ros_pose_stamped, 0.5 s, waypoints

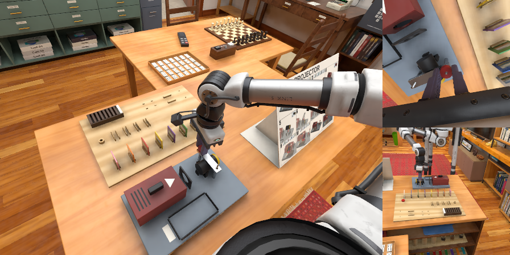R 596 -118 99, 0 0 -100, 100 9 0, 22. Base. Camera 289 61 578, 61 -27 -75, -31 -95 9
pose: {position: {x: 0.5955, y: -0.1182, z: 0.0988}, orientation: {x: -0.676, y: -0.737, z: -0.003, w: 0.000}}
gripper: {position: 0.0222}
base: {forward: 0.0000, left: 0.0000, turn_left: 0.000}

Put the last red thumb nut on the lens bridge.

pose: {position: {x: 0.5955, y: -0.1182, z: 0.1108}, orientation: {x: -0.674, y: -0.738, z: -0.001, w: 0.002}}
gripper: {position: 0.0342}
base: {forward: -0.0005, left: -0.0009, turn_left: 0.001}
